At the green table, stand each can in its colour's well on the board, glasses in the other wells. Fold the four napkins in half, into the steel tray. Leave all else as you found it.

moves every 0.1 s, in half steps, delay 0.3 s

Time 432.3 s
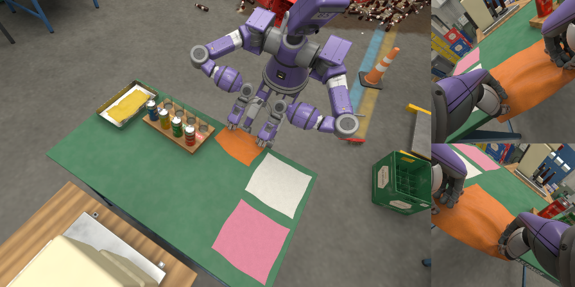C558 R543753437502600503447504416001t516542621i521556623m504559624r488557622e491686494 L576753416502600504553496585013t515467625i521439626m504439625r487438622e653691398

Rt500499501m500500501r500498500 Li500497501
Rt500497501i500500501
Rr500498500 Li500497501
Rt499497501
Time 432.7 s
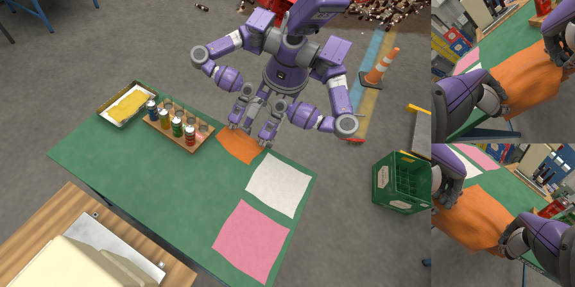C558 R543754438502600503447504416001t516542622i521556624m504559624r488556622e491686494 L577754417502600504553496585012t515467625i521442625m504439625r487438622e654691398

Ri500501500
Rt500498501r500499500 L500502500
Rt500496501i500503500r500501500 Li501497500
Rt500495501i500505501m500502501r500507500
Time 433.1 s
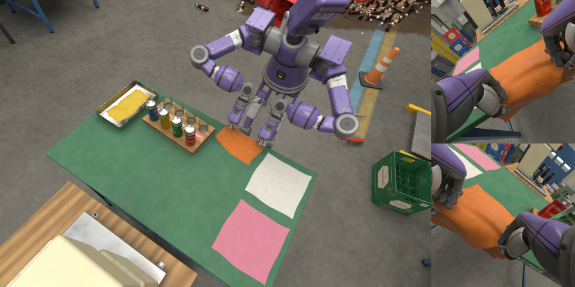C558 R543753438502600503447504416003t516539623i521556625m504559625r488554622e491686494 L577753417502600504553496585013t515467625i521440625m504439625r487438622e654691398

Ri500506501
Ri500505501m500502500r500506500
Ri500505501m500502500
hold
